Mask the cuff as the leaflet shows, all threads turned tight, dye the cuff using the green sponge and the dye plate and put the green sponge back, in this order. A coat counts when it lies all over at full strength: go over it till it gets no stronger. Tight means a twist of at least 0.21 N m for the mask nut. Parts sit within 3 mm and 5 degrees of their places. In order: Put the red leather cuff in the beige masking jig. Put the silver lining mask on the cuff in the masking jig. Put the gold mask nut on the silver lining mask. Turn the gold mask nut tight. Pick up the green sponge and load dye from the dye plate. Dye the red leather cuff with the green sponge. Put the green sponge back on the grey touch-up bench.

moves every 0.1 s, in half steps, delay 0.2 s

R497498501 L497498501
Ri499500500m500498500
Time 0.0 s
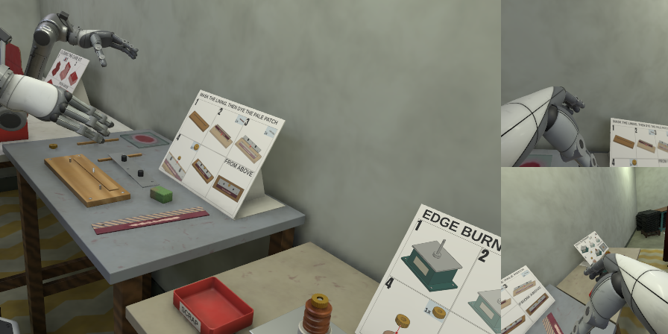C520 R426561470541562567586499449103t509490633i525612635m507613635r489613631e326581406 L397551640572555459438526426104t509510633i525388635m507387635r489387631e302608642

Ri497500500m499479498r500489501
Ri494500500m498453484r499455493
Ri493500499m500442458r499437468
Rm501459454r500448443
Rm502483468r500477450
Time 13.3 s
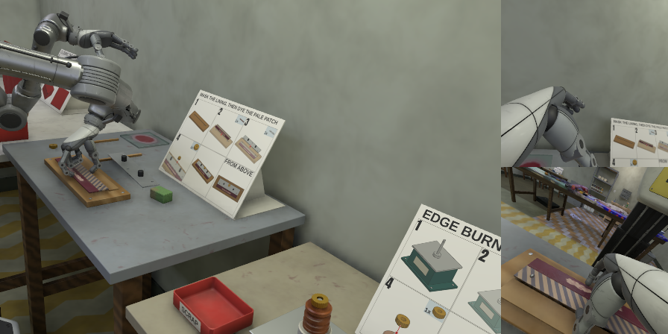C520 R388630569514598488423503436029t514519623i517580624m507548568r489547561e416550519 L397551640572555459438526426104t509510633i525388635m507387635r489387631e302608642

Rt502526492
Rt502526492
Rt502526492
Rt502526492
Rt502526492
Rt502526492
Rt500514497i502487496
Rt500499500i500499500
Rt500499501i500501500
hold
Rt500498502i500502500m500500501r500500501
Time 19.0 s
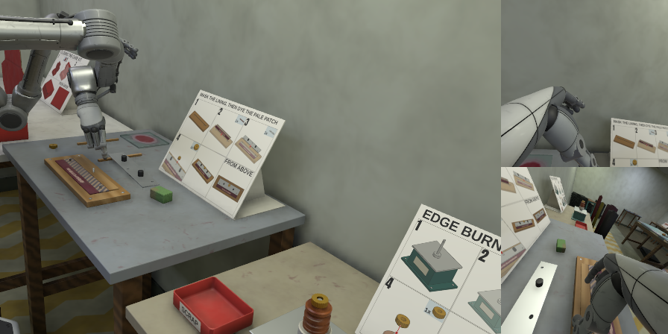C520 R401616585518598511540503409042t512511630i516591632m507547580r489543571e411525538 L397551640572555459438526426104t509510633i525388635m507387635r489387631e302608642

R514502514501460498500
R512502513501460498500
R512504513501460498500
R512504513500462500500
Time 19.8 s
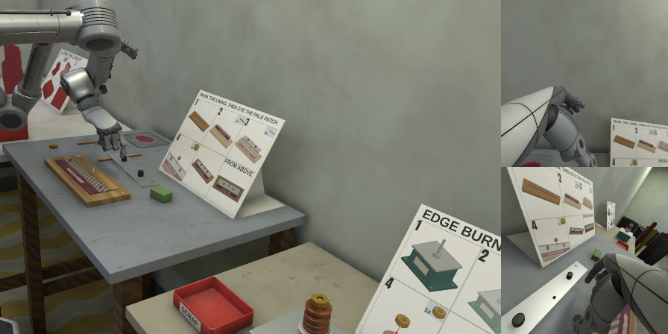C520 R407618592510598518583502445042t512511630i516591632m507547580r489543571e412520535 L397551640572555459438526426104t509510633i525388635m507387635r489387631e302608642

R512506513501460498500
R514504514503462499500
R512508513502462501500
R512506513500462500500
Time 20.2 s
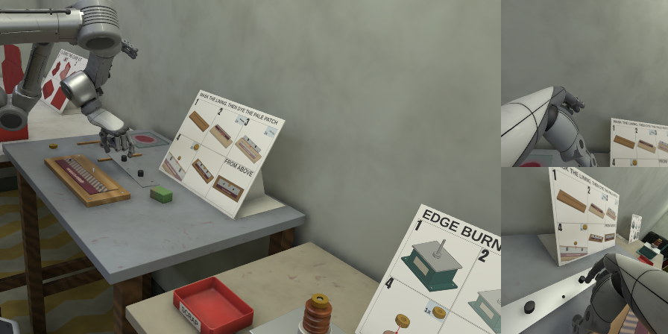C520 R409620596505598520596501471042t512511630i516591632m507547580r489543571e413519532 L397551640572555459438526426104t509510633i525388635m507387635r489387631e302608642

R512508513501460498500
R513508512501460498500
R513510512500460500500
R512510513502462501500
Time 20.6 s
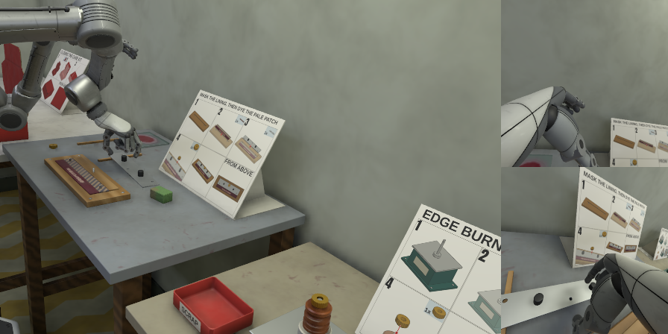C520 R412622599499598521600501499042t512511630i516591632m507547580r489543571e414517528 L397551640572555459438526426104t509510633i525388635m507387635r489387631e302608642

R512512513503462499500
R510512513503460499500
R511512511500460500500
R511514509500462500500
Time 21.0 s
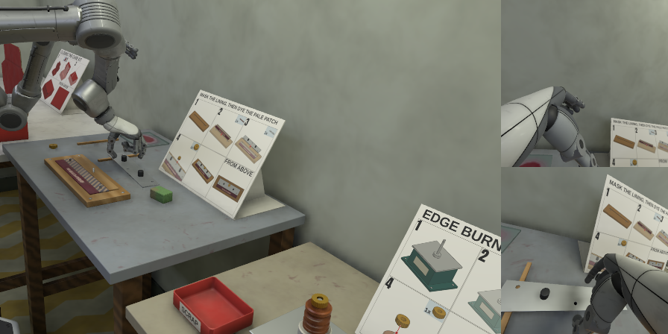C520 R414625602494598520596500527042t512511630i516591632m507547580r489543571e416518524 L397551640572556459438526426104t509510633i525388635m507387635r489387631e302608642

R508512507503468499500e501502498
R504512506503472499500e501502498
R503508503500480500500
R502506501500486500500
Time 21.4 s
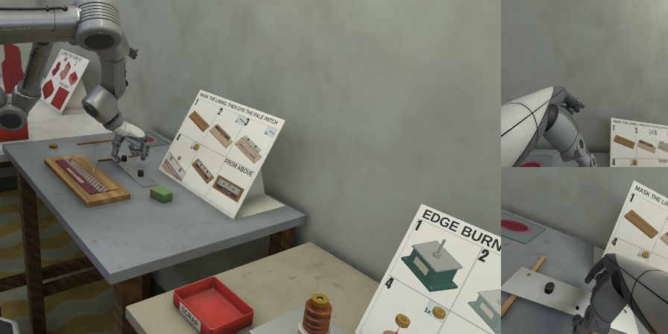C520 R416628604490598517586500551042t512511630i516591632m507547580r489543571e416517523 L397551640572556459438526426104t509510633i525388635m507387635r489387631e302608642

R500502500502492501500
R498500499502496501500
hold
hold
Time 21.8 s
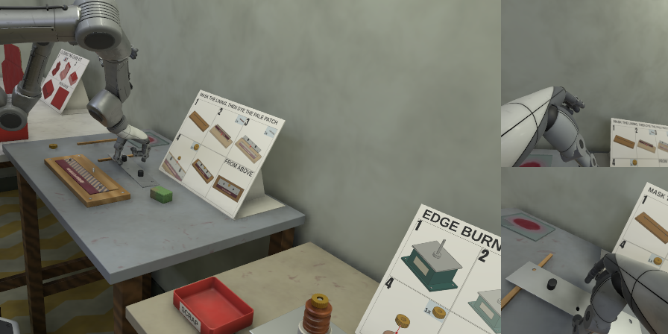C520 R417629605488598517581500559042t512511630i516591632m507547580r489543571e416517522 L397551640572556459438526426104t509510633i525388635m507387635r489387631e302608642

hold
R499510502500498500500
R498520506
R498524506
R499520502
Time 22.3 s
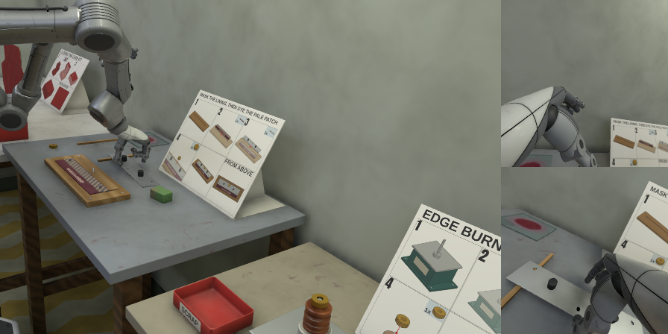C520 R417631605488598516580500560042t512511630i516591632m507547580r489543571e416518522 L397551640572556459438526426104t509510633i525388635m507387635r489387631e302608642

R498516499
R496512499
R497508497
R499506497
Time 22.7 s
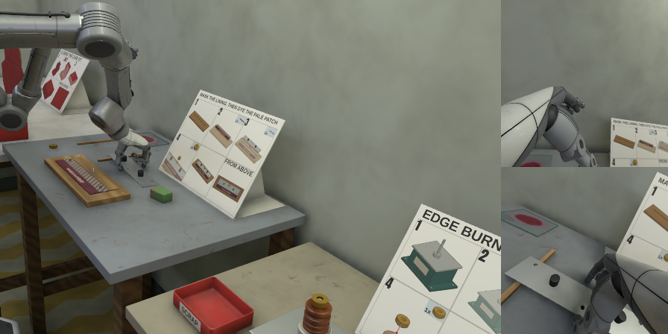C520 R417635606488598517580500560042t512511629i516591631m507547580r489543571e416522524 L397551640572556459438526426104t509510633i525388635m507387635r489387631e302608642

Rt500500501
Rt501504497i500496497
Rt502506495i500495495
Ri500495495
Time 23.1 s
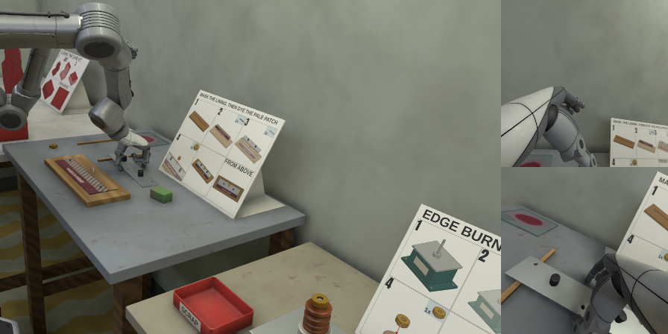C520 R416635606487598516580500560041t513511630i516591631m507547580r489543571e416523524 L397551640572555459438526426104t509510633i525388635m507387635r489387631e302608642

Rt500499501i500496495
Ri500499500
Rt500510501i501491500m500500499r500500498
Rt501521496i502481497m500500496r500500497
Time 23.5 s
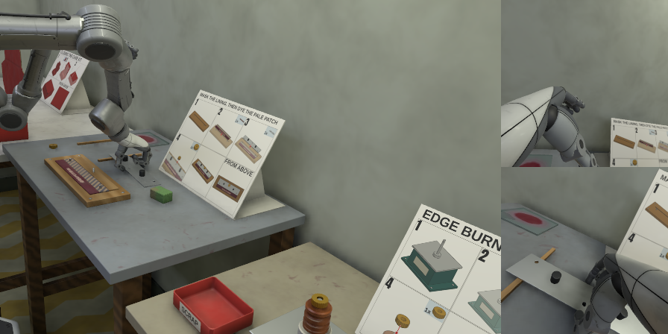C520 R417636606487598516580500560034t514515626i516585625m507547580r489543571e416523524 L397551640572556459438526426104t509510633i525388635m507387635r489387631e302608642

Rt501520496r500500497
Rt501514497i502487496m500500497r500500497
Rt500507499i501492498m500500497r500500497
Rt500506499i501493498m500500497r500501497
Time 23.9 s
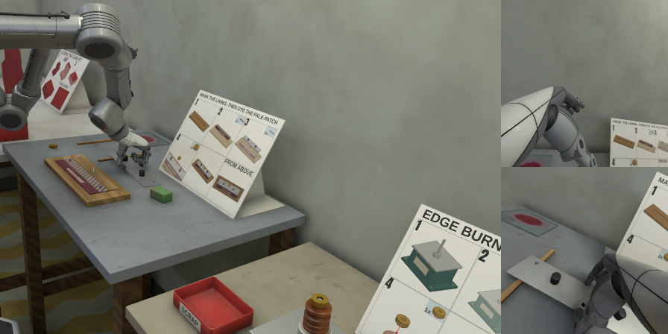C520 R417635606488598517580500560028t514520626i517581626m507547576r489543568e416523524 L397551640572555459438526426104t509510633i525388635m507387635r489387631e302608642

R496508499t500504500i501495499
Rt499502500i500498499m500500501r500501500
R497510497
R497512497
R499514497t499502501m500500501r500500502
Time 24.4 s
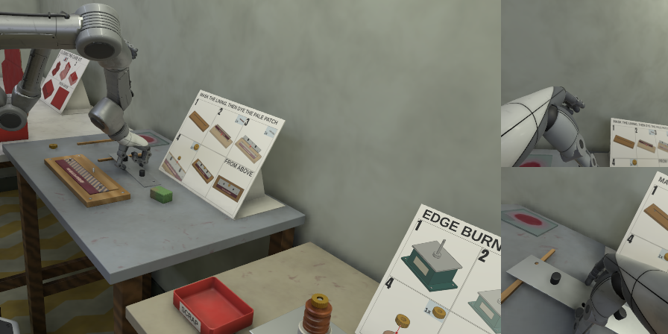C520 R417635606488598517580500560028t514519625i517582625m507547575r489545566e416523524 L397551640572555459438526426104t509510633i525388635m507387635r489387631e302608642

hold
hold
R497510497
R497508497
hold
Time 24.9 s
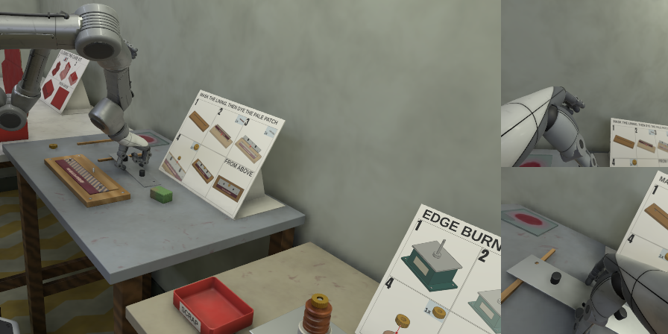C520 R417635606488598517580500560029t514519625i517581625m507547576r489545567e416523524 L397551640572555459438526426104t509510633i525388635m507387635r489387631e302608642

R499506497
hold
R499504497t499502500
Rt499502500
Rt499502500
R497502497t499502501
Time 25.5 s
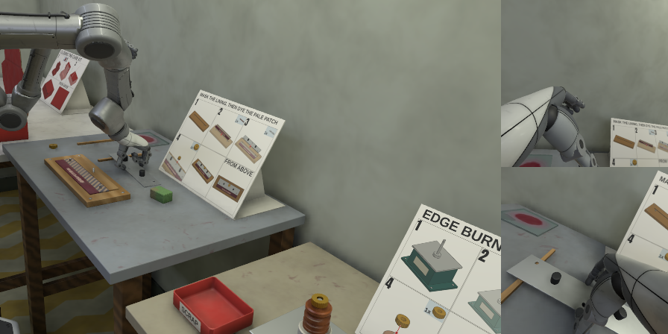C520 R417635606487598516580500560029t514519625i516582625m507547576r489545568e416523524 L397551640572555459438526426104t509510633i525388635m507387635r489387631e302608642

hold
R498500499
hold
R499498497t499502500
R497498497t499502500
R496496499t500503498i501497498
R496494499t500503499
R498486499t500503499i501496499
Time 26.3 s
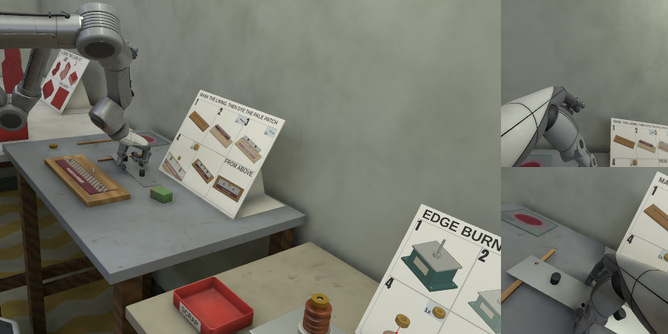C520 R417635606488598516580500560028t514520625i516582625m507547576r489545568e416522524 L397551640572556459438526426104t509510633i525388635m507387635r489387631e302608642

R499480497t500505497i500494498
R499474497t500505496i500495498r500500499
R499474497t500506497i500495498m500500499
R498482499t499496500i500500501m500500505r500499504
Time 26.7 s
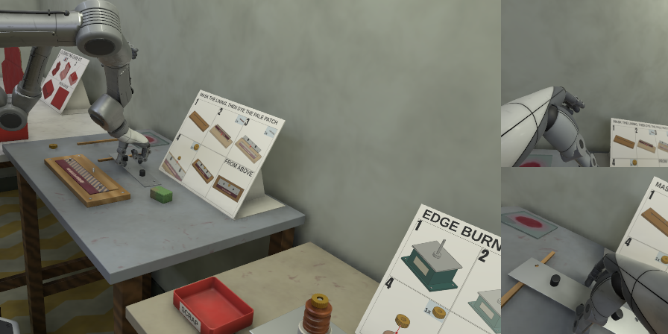C520 R416631606488598517580500560020t515524622i517575622m507547576r489545567e416520523 L397551640572555459438526426104t509510633i525388635m507387635r489387631e302608642

Rt500498501i500498502
R498498499t500501501i500498502
Rt501505500i501496500
Rt501505500i501495500
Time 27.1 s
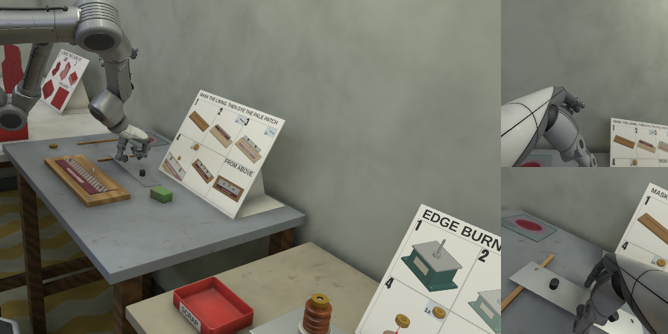C520 R416629606488598517580500560020t515523622i518573623m507547580r489544571e416518523 L397551640572556459438526426104t509510633i525388635m507387635r489387631e302608642

Rt501505500i501495500
Rt501505500i500495500
Rt501505500i500495500
Rt501505500i500495500
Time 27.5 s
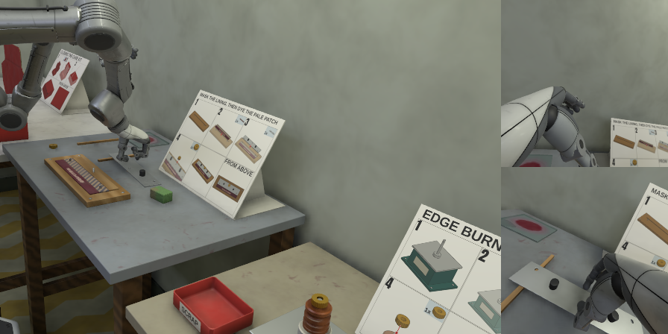C520 R417629606488598517580500560010t516531622i519567624m507547580r489544571e416518523 L397551640572556459438526426104t509510633i525388635m507387635r489387631e302608642

Rt501505500i501495500
Rt501505500i501495500
Rt501505500i501495500
Rt500501500i500498500
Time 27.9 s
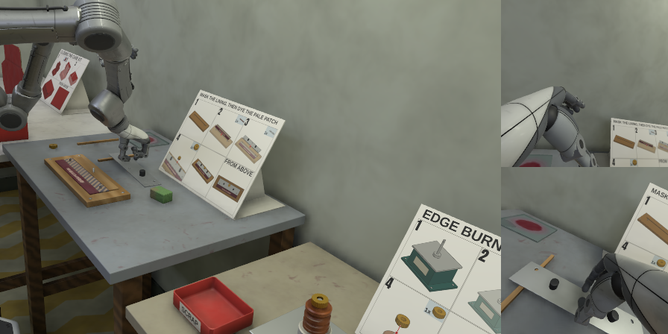C520 R417629606488598517580500560001t517537622i519561624m507547580r489544571e416518523 L397551640572556459438526426104t509510633i525388635m507387635r489387631e302608642

Rt500498500i499506500
Rt500500501i499504500
R498496499t500499500i499504500
R500494500500498500500
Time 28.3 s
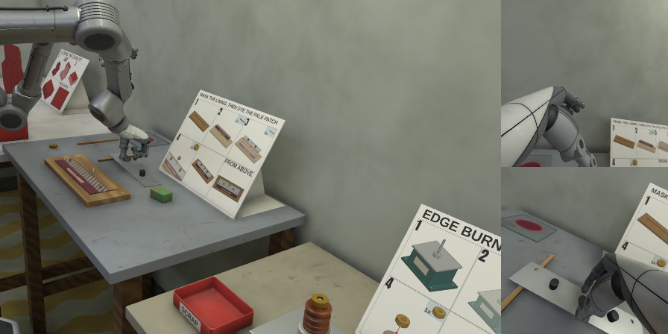C520 R417629606488598517580500560001t518538622i519562624m507547580r489544571e416518523 L397551640572556459438526426104t509510633i525388635m507387635r489387631e302608642

Rt499496500i499504500
R500498500
hold
R500500500
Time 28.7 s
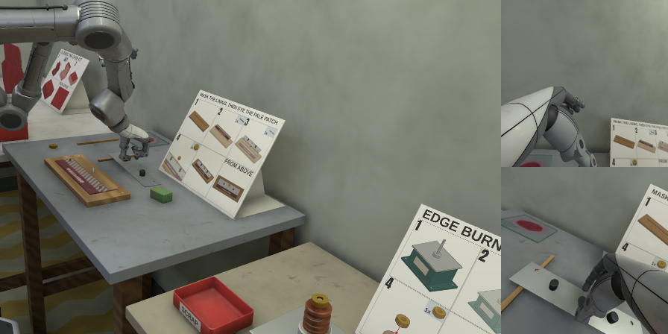C520 R417629606487598516580500560005t517535623i518567624m507547580r489544571e416517523 L397551640572556459438526426104t509510633i525388635m507387635r489387631e302608642

Rt500497500i500503500
Rt499494500i499506500
Rt499491500i499509500
Rt499492500i499508500
